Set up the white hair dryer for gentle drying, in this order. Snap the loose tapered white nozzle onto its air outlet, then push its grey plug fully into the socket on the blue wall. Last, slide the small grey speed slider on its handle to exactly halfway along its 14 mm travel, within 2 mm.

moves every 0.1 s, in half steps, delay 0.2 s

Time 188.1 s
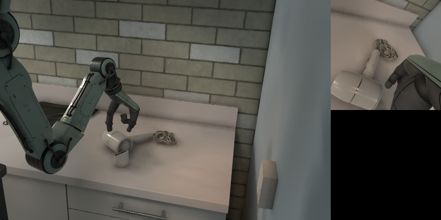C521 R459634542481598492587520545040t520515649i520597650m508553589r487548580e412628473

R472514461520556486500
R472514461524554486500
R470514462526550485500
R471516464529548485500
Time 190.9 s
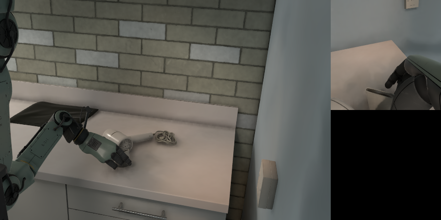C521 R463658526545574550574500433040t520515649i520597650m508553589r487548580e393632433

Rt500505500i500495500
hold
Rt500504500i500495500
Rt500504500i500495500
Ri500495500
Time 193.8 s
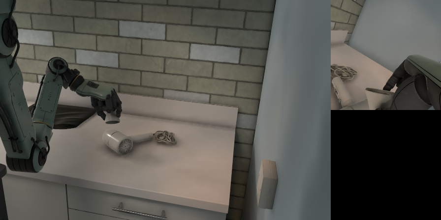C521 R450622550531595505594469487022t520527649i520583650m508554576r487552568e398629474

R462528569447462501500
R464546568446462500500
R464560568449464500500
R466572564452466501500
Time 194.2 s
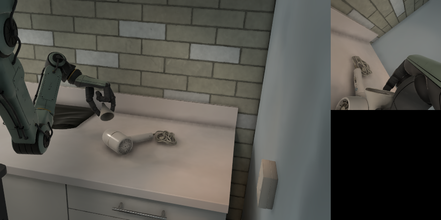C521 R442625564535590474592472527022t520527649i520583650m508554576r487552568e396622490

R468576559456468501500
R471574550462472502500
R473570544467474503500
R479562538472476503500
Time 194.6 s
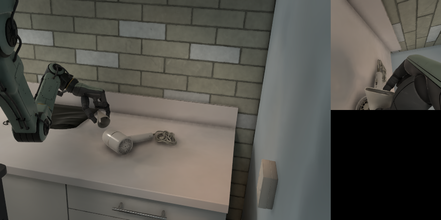C521 R435639577544575451582488556022t520527649i520583650m508554576r487552568e392617500

R487538522485486502500
hold
hold
hold
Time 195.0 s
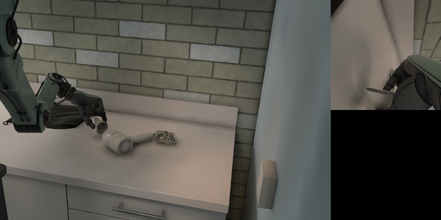C521 R431649584550566444574500567022t520527649i520583650m508554576r487552568e390612507

hold
hold
R501502502
R501502502
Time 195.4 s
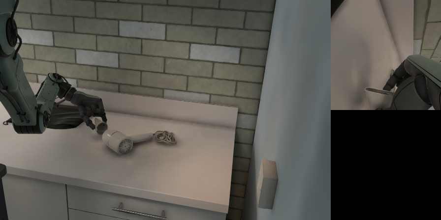C521 R431649583550567445574500567022t520527649i520583650m508554576r487552568e390612506

hold
hold
R506510490499498498500
R511520479495498496500
R516514476
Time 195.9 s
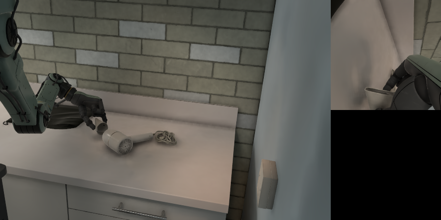C521 R431650583550567445574500567022t520527649i520583650m508554576r487552568e390612507

R515504479
R511500487
hold
hold
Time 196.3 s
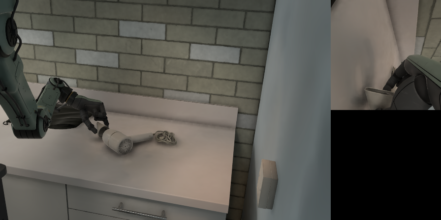C521 R434652579552565444573500568022t520527649i520583650m508554576r487552568e391615502

hold
R502500499
R506500494
R526500473
R542500454
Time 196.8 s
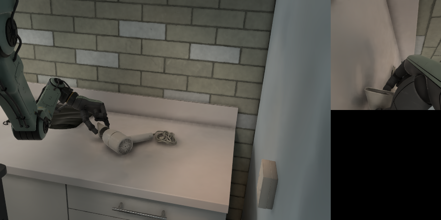C521 R435652578552565444573500568022t520527649i520583650m508554576r487552568e392616502

R531500465
R511500487
hold
hold
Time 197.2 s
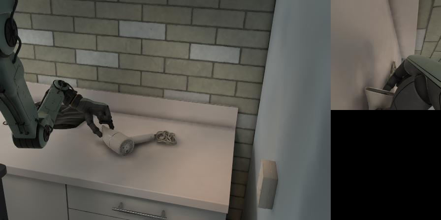C521 R441652571551565445573500568022t520527649i520583650m508554576r487552568e394620495

hold
hold
R500498500
hold
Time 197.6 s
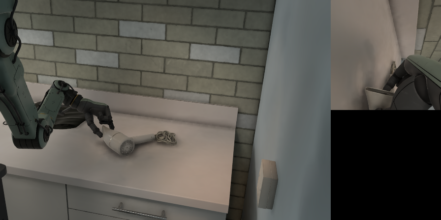C521 R441653571552565444573500568022t520527649i520582650m508554576r487552568e394620495

R499498498
hold
hold
hold
hold
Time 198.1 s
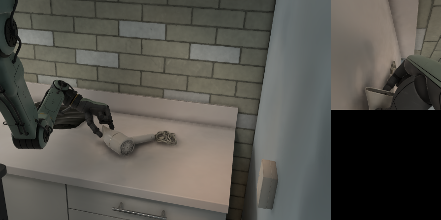C521 R441652571552565444573500568022t520527649i520582650m508554576r487552568e394620495

R496498505
R492498510
hold
hold
hold
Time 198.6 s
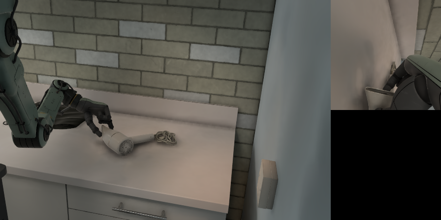C521 R440652572552565444573500568022t520527649i520582650m508554576r487552568e394619496

Rt501510498i501490498
Rt500503499i500497499
R498500501t500499500i500501500
hold
Rt500499500i500501500
Rt500499500i500501500
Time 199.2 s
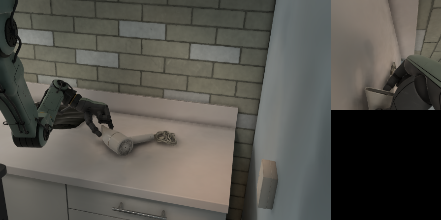C521 R440652573552565444573500568024t520526648i520583650m508554576r487552568e394619496

Rt500497500i500503500
Rt500494500i500507500m500499504r500499503
Rt499495500i499507500m500499507r500499506
Rt499498500m500500507r500499506
Rm500500507r500499506
Rm500500506r500498505
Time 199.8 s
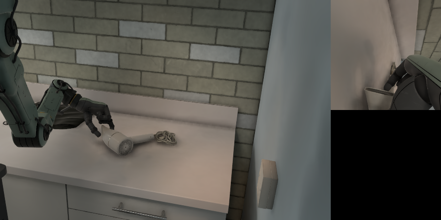C521 R440652572552565444573500568032t520520648i520590650m508553580r487551571e394619496

Rm500499505r500498504
Rr500499503
hold
hold
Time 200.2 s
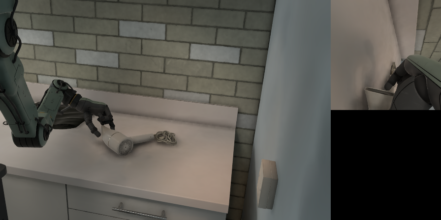C521 R440652572552565444573500568033t519520649i519592650m508552588r487549578e394619496

R487468522503500501500t500503500i500496500
R483438538506502506500t500507500i500492500
R521434532517502518500t500510500i501490500
R572446511530502526500t500511500i500494500
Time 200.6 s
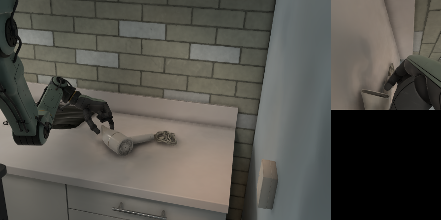C521 R438647576551566445573499568030t519522649i519590650m508552589r487548580e393618498

R606454498537502531500t500504500i501494500
R619462492541502534500t500503500i500495500
R616472491539502535500t500499500i500498500
R609482491538502533500t500505499i500495499m500501499r500500499
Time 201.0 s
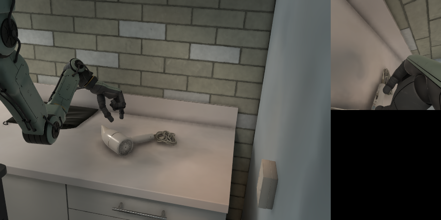C521 R454637579534586462575500567015t520532649i520580650m508552589r487548580e401617499

R607490492539502530500t500501500i500499500m500501501r499500500
R610502493540502532500t500501500i500498500r499500500
R611512492538502533500t501505499i501495499m500500499r500500498
R613522491538502533500t500501500i500501500m499500500r501500500
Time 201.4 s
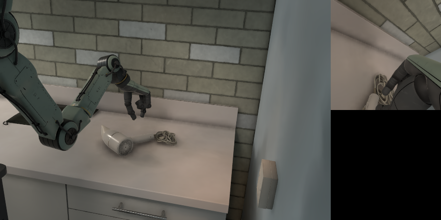C521 R477634578510599490576499566011t520534648i521577650m508553589r486548579e417618494

R616532491541502534500
R607546492540502532500m500500501
R589560493534502526500
R561556494525502518500
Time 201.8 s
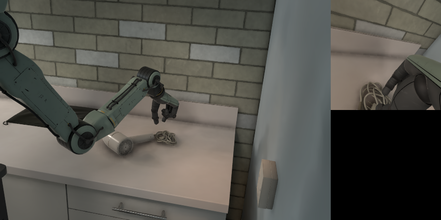C521 R502640578483597519576501565010t520535648i521577650m508553590r487548579e433616487

R528530497
R504510500503502501500
hold
hold
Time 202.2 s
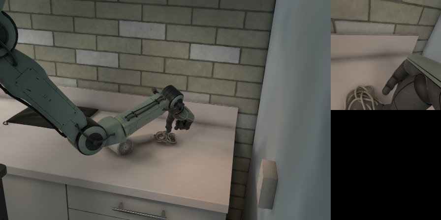C521 R513648577473591532577500564011t520535648i521578650m508553590r487548579e442614483

hold
hold
R499502503
hold
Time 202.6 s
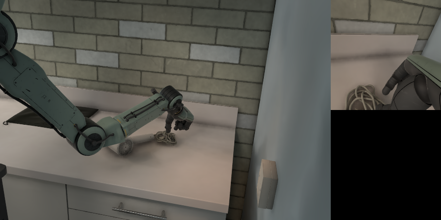C521 R512648577473591533577500564011t520535648i521578650m508553590r487548579e442614482

hold
hold
R466508509500502500500t500503500i500497500
R436516517500504500500t500501500i500499500
R438520516t500505499i500494499m500500498r500500499
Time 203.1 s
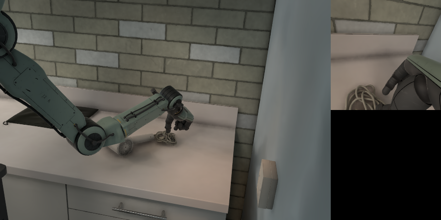C521 R512648578473591532577500564011t520535648i521578650m508553590r487548579e442614483

R461520512500502500500t500502500i500497500m500499500r500500501
R482524506t500501500i500499500
R496524500t500505499i501495499m500500499r500500499
R499516498t500501500i500499500m500501500r499500500
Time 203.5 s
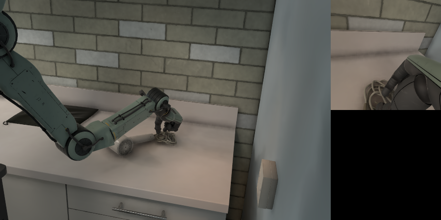C521 R500652581474591533578500562005t520539648i521573650m508553589r487548579e433618481

Rt500501500i500498500r500500499
Rt501505499i501494498m500500498r500500498
Rt500498500i500501500m500500501r500500501
Rt499498501i499504501r500500501
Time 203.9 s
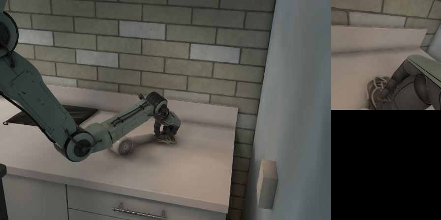C521 R500656581474591533578500562002t520540648i521571650m508553589r486548579e433619481

hold
R500498500t500499501
hold
R503498501
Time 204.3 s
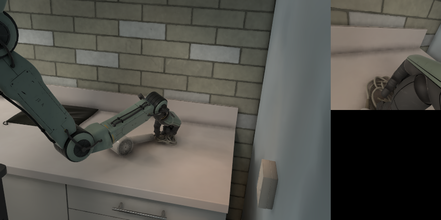C521 R500656581474591533578500562003t519540648i521572650m508553590r486548579e433619481

hold
R500500500
hold
R499504498t500497500i500503500
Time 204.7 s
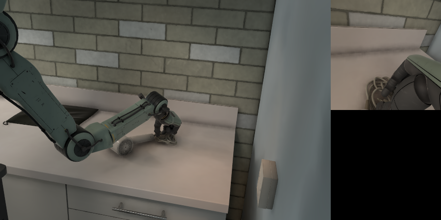C521 R500655581474591533578500562004t520539649i521572650m508553590r487548579e433619481

R500508500t500494500i499507500
R500512500t500491500i499510500
R501512502t500492500i498512500
R503514501i498511500
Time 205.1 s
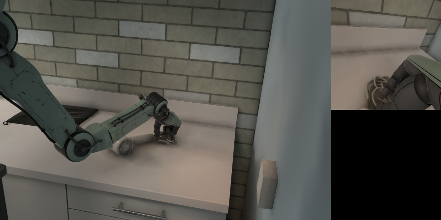C521 R500656581474591533578500562008t519537649i521574650m508553590r487548579e433619481

R506516499t500496500i498509500
R508516498
R508512498t500499500
R505510497i499503501
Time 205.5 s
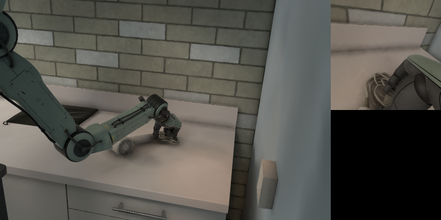C521 R501658581474591533578500562021t519529649i520585649m508553590r487548579e433619481

R505508497t500501500
R503508498
Ri499502501
hold
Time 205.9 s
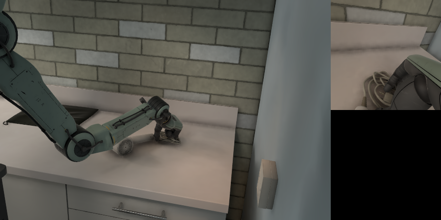C521 R502659581474591534578499562022t519528649i520585650m508553590r487548579e434619481

hold
Ri499502500
R500500500t501504500i499500500
R505488504t500505500i500499500
R506482506t500505500
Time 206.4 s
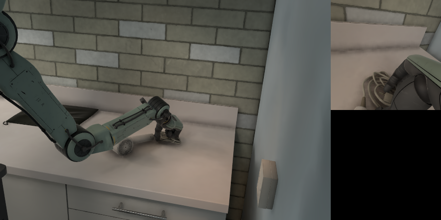C521 R502659581474591534578499562021t519529649i520585650m508553590r487548579e434619481

R503482505t500501500i500498500
R501484506t501504499i501493499m500500498r500500499
Rt500502500i500497500m499500500r500500501
R501496502i501496500r500500501
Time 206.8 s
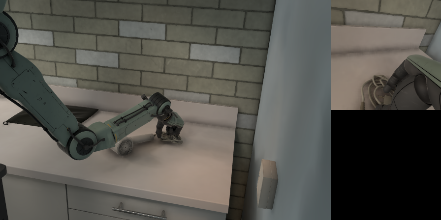C521 R503656581474591533578500562014t520534649i520583650m508553590r487548579e435618482

R501498502t500502499i500497499m500499500r500500499
Rt500499500i500499500m501500500r500500499
R500500500t499500500i500499500
Rt500505499i500495499m500500499r500500499
